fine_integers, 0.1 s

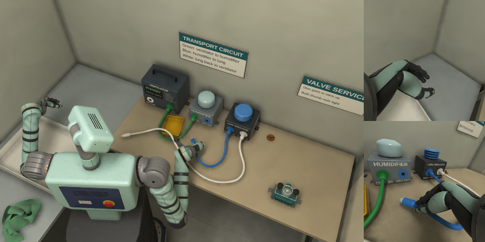R 363 -383 58, 57 17 -81, 35 -93 5, 3, tips 12 28 107, 20 40 105, 6 48 107. L 461 318 250, 44 -61 -66, -70 -70 17, 23, tips 13 -21 104, 20 -57 106, 5 -57 105. Base. Camera -617 -410 1569, 60 6 -80, 6 -100 -3
36325,-38296,5774,-28726,-5467,-9556,325,1237,2830,10651,2012,4048,10499,580,4782,10679,46142,31808,25001,23490,-8688,9504,2317,1263,-2123,10437,1958,-5682,10552,505,-5718,10532,0,0,0

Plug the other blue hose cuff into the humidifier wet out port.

37950,-38810,6136,-29363,-3305,-9764,0,1294,4348,10242,1931,3875,10436,501,3988,10364,46195,31800,24954,23480,-8684,9497,2301,1259,-2057,10398,1960,-5676,10554,508,-5711,10535,-5,3,-1
